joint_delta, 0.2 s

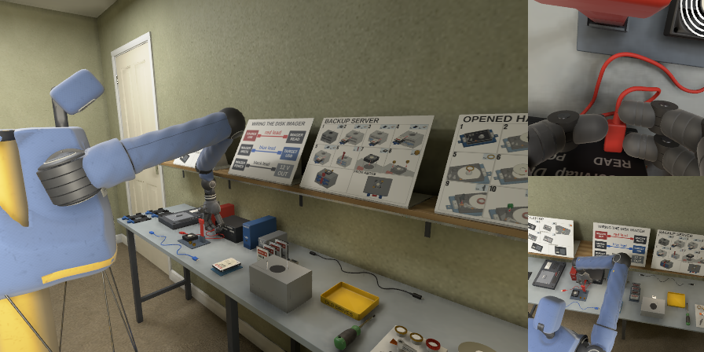R joints 107 -6 -119 98 -57 8 85, 655 235 37, 7 2 -100, -31 95 0, 10, tips 0 -18 158, 15 11 160, -15 17 160. Torso joints 620. Base. Camera 142 -1267 621, 47 86 -18, 87 -48 -3

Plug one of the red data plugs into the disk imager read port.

R504499501502499505502509t500495500i500512500m500505500 T502 B500500500
